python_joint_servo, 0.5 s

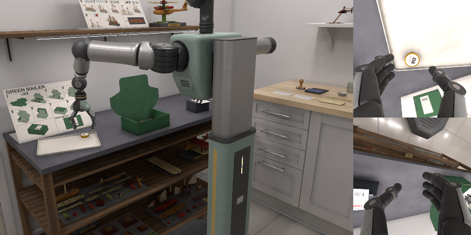R joints 109 90 -118 134 -63 1 23, 380 -306 936, 18 33 -93, -38 89 25, 46, tips 0 -33 145, 23 31 147, 0 31 147, -23 31 147. L joints 100 41 -126 75 -63 14 5, 605 365 870, 0 0 -100, 50 87 0, 76, tips 0 47 145, 23 -47 147, 0 -47 147, -23 -47 147. Torso joints 749. Base. Camera -913 1050 1423, 71 -64 -31, -67 -74 -1
right.servo_j([1.905, 1.569, -2.057, 2.347, -1.092, 0.016, 0.394])
right.gripper.move(0.046)
right.move_thumb(0.000, -0.033, 0.145)
right.move_index(0.023, 0.031, 0.147)
right.move_middle(0.000, 0.031, 0.147)
right.move_ring(-0.023, 0.031, 0.147)
left.servo_j([1.744, 0.707, -2.197, 1.305, -1.104, 0.253, 0.095])
left.gripper.move(0.076)
left.move_thumb(0.000, 0.047, 0.145)
left.move_index(0.023, -0.047, 0.147)
left.move_middle(0.000, -0.047, 0.147)
left.move_ring(-0.023, -0.047, 0.147)
torso.move(0.749)
base.move(0.000, 0.000, 0.000)

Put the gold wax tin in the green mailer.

right.servo_j([1.906, 1.569, -2.057, 2.348, -1.094, 0.017, 0.394])
right.move_thumb(0.000, -0.032, 0.145)
left.servo_j([1.639, 0.698, -2.145, 1.244, -1.078, 0.208, 0.063])
left.gripper.move(0.066)
left.move_thumb(0.000, 0.045, 0.145)
left.move_index(0.023, -0.037, 0.147)
left.move_middle(0.000, -0.036, 0.146)
left.move_ring(-0.023, -0.037, 0.147)
